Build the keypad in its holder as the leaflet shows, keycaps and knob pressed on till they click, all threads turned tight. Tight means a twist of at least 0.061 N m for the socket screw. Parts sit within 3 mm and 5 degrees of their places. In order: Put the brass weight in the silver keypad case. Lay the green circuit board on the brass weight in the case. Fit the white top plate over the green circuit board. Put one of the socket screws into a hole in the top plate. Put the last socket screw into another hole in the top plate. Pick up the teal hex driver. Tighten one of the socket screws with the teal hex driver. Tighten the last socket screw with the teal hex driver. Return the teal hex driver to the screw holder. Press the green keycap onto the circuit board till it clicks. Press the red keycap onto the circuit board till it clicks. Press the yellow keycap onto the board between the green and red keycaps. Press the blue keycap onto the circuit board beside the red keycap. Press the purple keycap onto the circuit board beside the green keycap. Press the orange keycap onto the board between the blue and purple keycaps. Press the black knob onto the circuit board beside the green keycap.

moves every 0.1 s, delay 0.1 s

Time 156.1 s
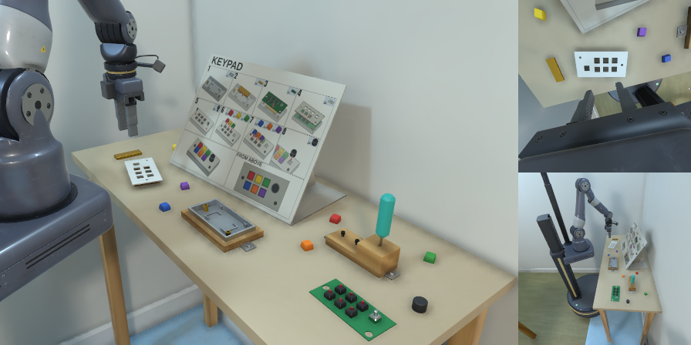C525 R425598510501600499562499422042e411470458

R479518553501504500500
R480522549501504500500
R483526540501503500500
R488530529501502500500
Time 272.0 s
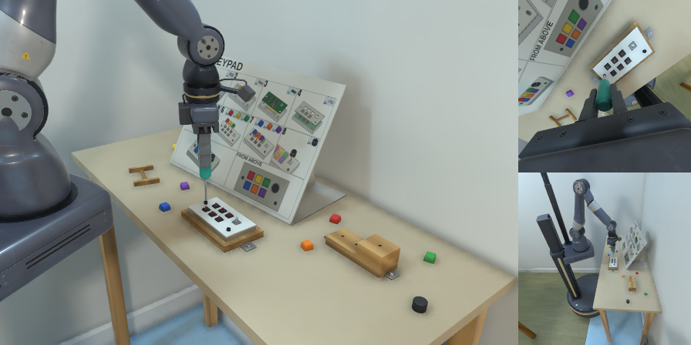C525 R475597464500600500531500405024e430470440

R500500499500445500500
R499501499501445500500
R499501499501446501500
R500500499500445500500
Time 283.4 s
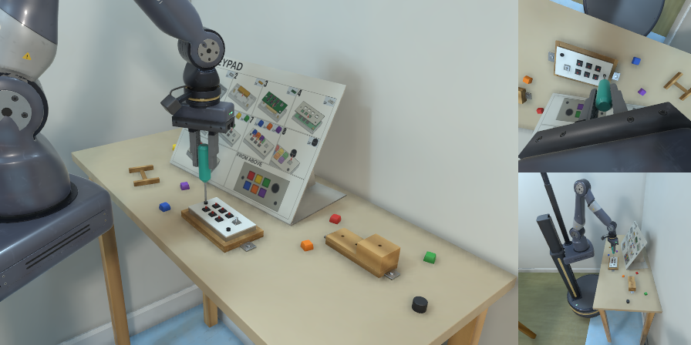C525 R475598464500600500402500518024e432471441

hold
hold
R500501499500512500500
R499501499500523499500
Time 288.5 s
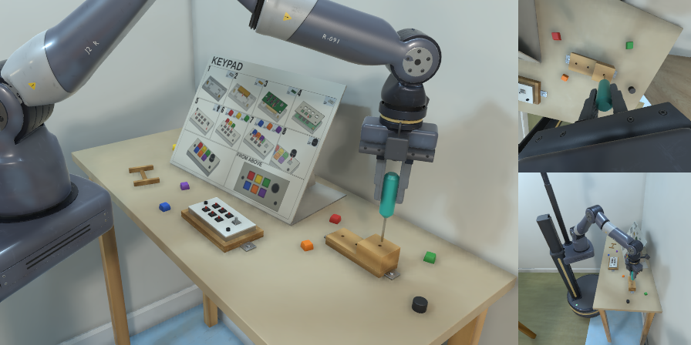C525 R555592421500600500595500470024e476503423

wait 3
R498501500
R498503500
R498504500
R499505499
R499505499
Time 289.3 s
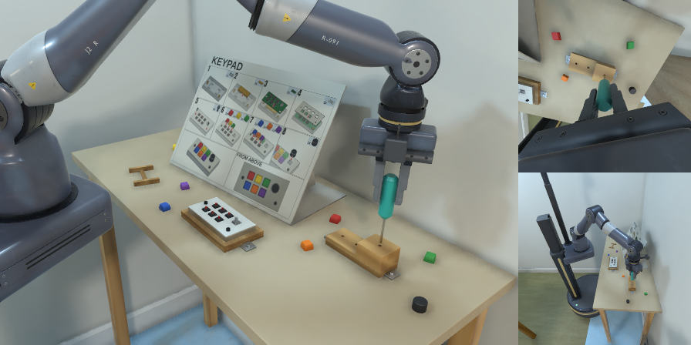C525 R555593421500600500595500470024e476503423

R499505499
R498505500
R498505500
R499505500
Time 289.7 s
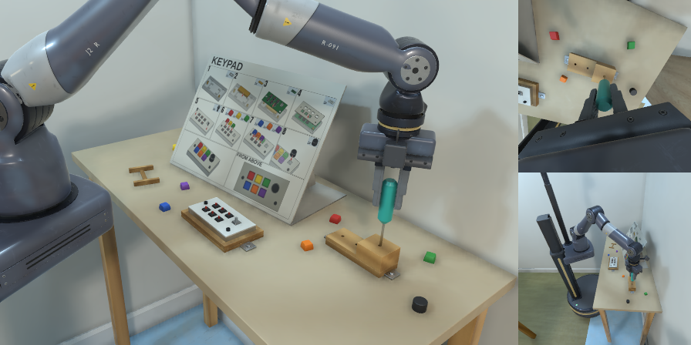C525 R555595421500600500595500470024e477503423

R499506499
R499506499
R499505499
R499505499
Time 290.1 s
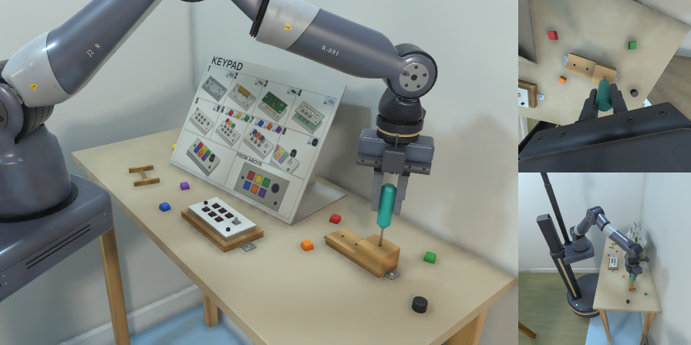C525 R555598421500600500595500470024e478504423

R499505500
R498505500
R498505500
R499505499
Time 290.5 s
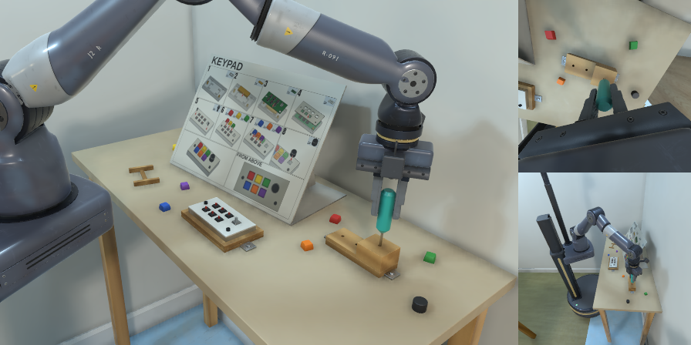C525 R555600421500600500595500470024e478505423

R499505499
R499505499
R499504500
R499503500
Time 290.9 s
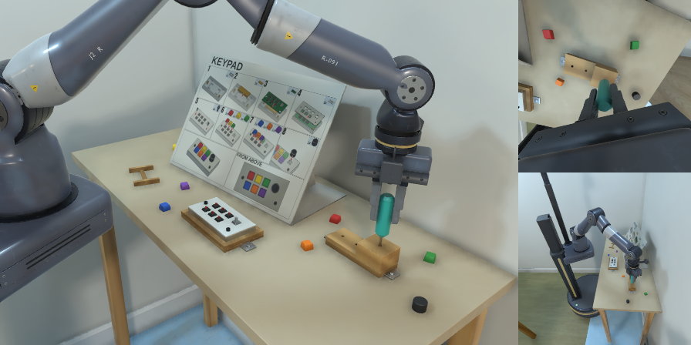C525 R555602421500600500595500470024e479506423

R499500499
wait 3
R499500500
hold
R499500500500500500512
hold
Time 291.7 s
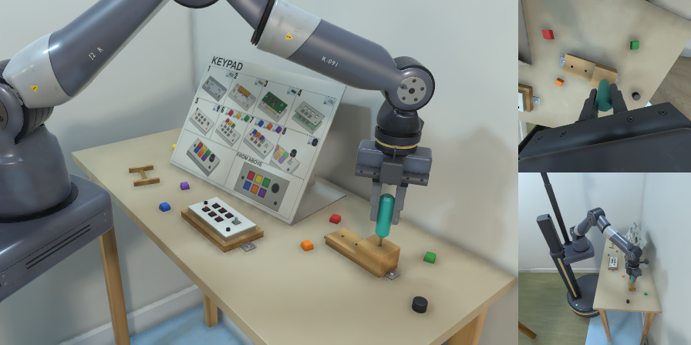C525 R555602421500600500595500470024e479506423

hold
hold
R499498499
R499494499
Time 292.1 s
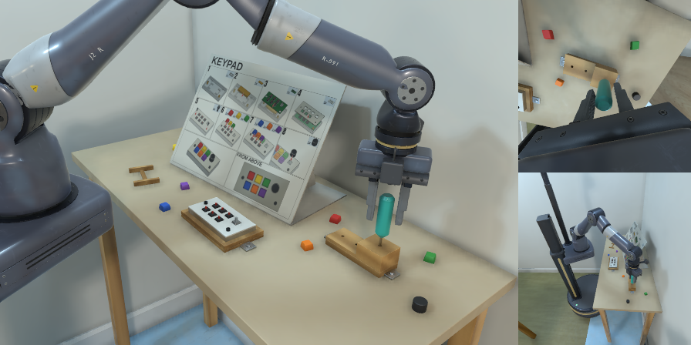C525 R555602421500600500595500470036e479506423

R499487499
R499479499
R500474500500502500500
R502472500500505499500
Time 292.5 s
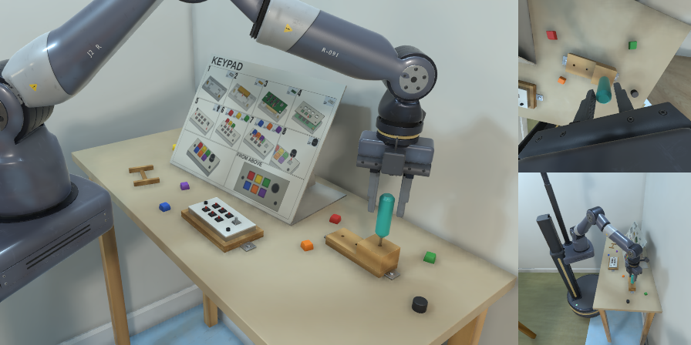C525 R555597421500600500595500470036e477504423

R506478501500513499500
R511490502499524498500
R515504503499532497500
R518514504499537496500
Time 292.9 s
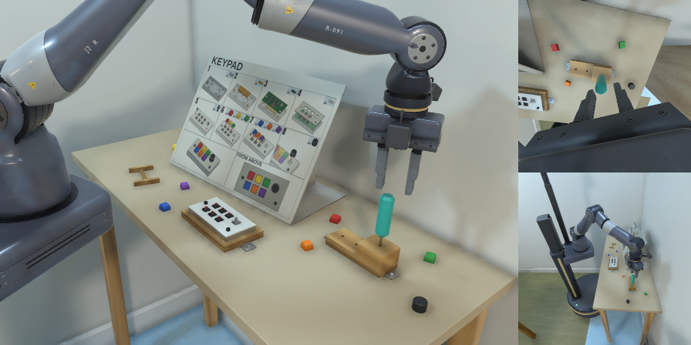C525 R558588421502600499587498451036e476503424

R519521504500541496500
R520523505500542495500
R520522504501541495500
R519522504501541495500
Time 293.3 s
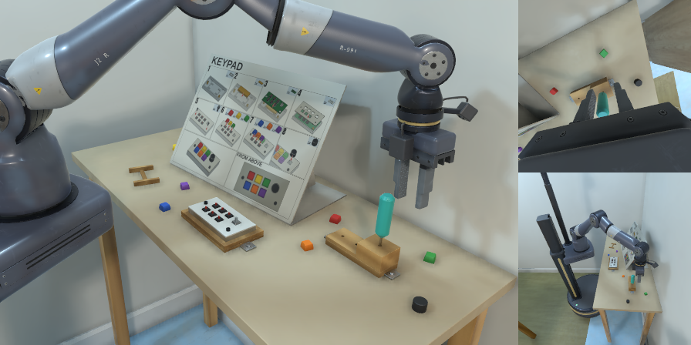C525 R567595423507600496545494411036e482511425

R519524504502541494500
R519525505502541493500
R517526503502537494500
R514528503503531495500
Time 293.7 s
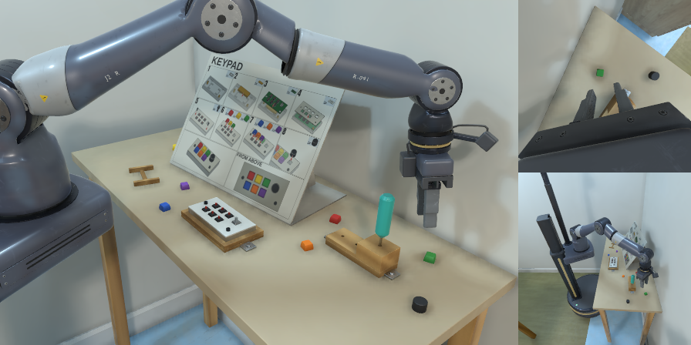C525 R576606425512599493484495401036e487523428

R510526502502523496500
R505519501501513497500
R501512500
hold
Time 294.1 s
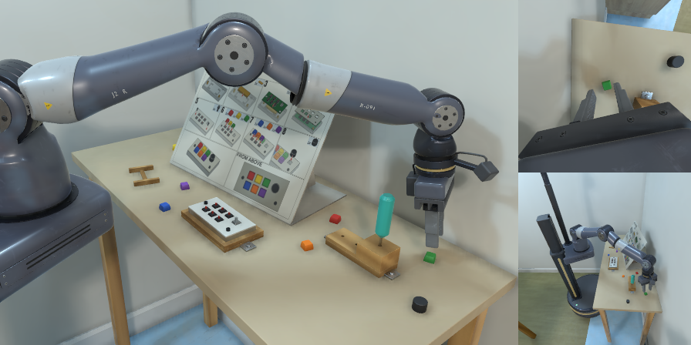C525 R581616427515599492451500413036e491535429

R498501500500500500500
hold
hold
hold
R497504498
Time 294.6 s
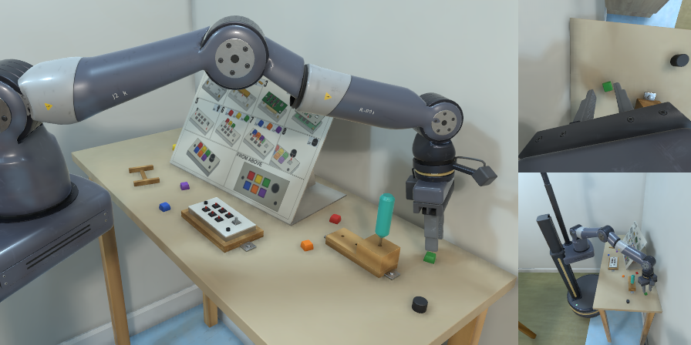C525 R581618427515599492450500413036e491535429

R496509498
R497514498
R497516499
R498512499
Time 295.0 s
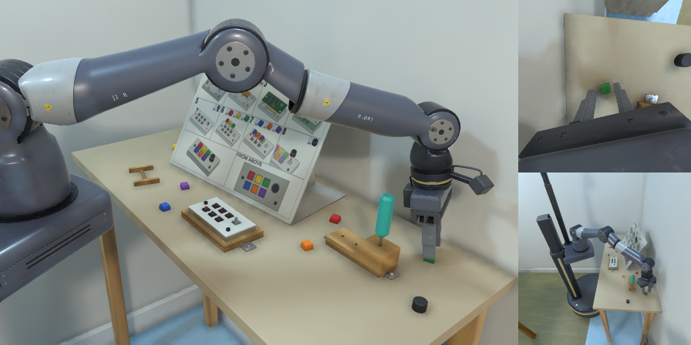C525 R580622426515599492450500413036e491537429

R498507499
hold
hold
R499500500500500500490
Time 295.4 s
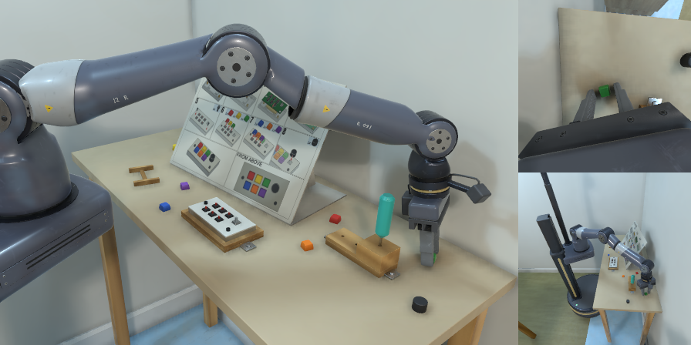C525 R580625426515599492450500413036e492538428

hold
hold
hold
R498499499500500499483
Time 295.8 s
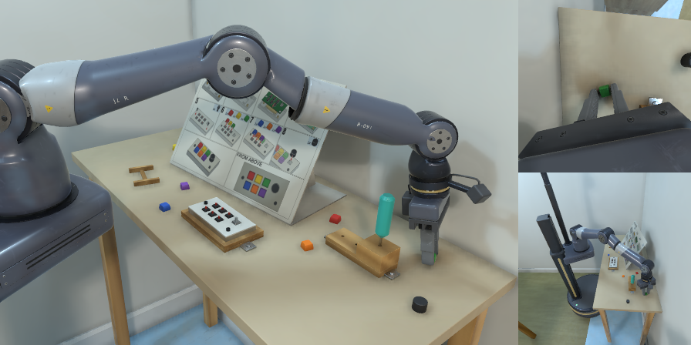C525 R580625426515599491450500413026e492539429

hold
hold
hold
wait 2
R499493500
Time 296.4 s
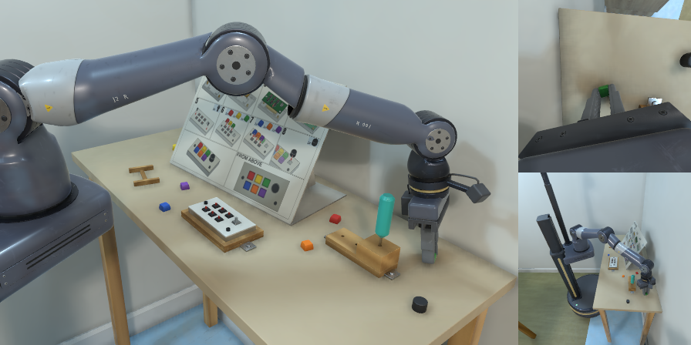C525 R580625426515598491450500413018e491538429

R498484500
R496469501
R492458504500501500500
R483455509
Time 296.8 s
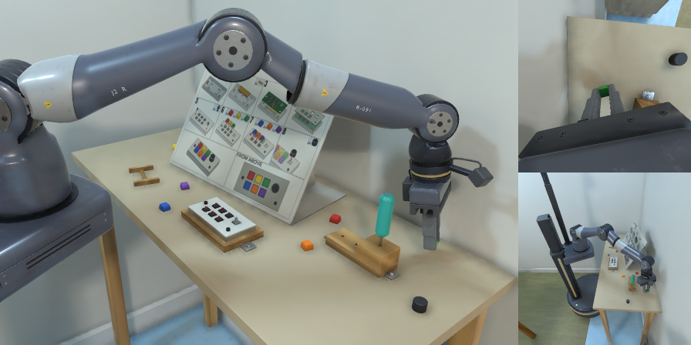C525 R579615427516598491450500413018e490533429

R474462514500502501500
R463476519500504501500
R454491521500505501500
R448501520500506500500
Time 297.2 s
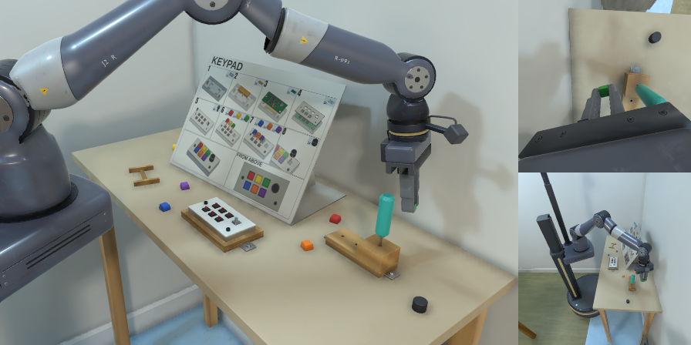C525 R567602434515598491446500416018e482513432

R446506517500507500500
R444508514500508501500
R443508510500508501500
R443507508500508500500
